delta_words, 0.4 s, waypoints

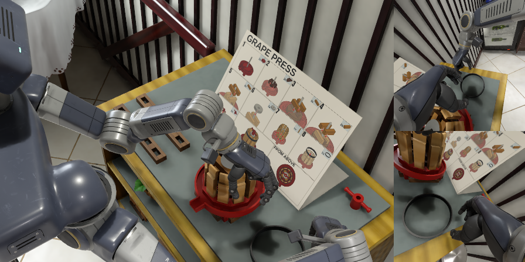R 276 1078 585, -14 99 2, 17 1 98, 29, tips 15 16 125, 15 77 125, 6 43 74, -10 41 66, -21 39 60. L 120 939 638, -2 97 -22, -99 2 16, 46, tips 15 -16 124, 24 -77 125, 7 -77 125, -10 -40 66, -21 -39 60. Base. Camera 1143, 0 75 66, 100 0 0

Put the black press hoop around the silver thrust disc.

R right 0 tipaway 0 open 1t500500500i500499500m500500499r500500499l500500500 L right 2 down 22 near 16 tipnear 5 ccw 25 close 1t500500500i500500500m500499501r500500500l500500500 B500500500
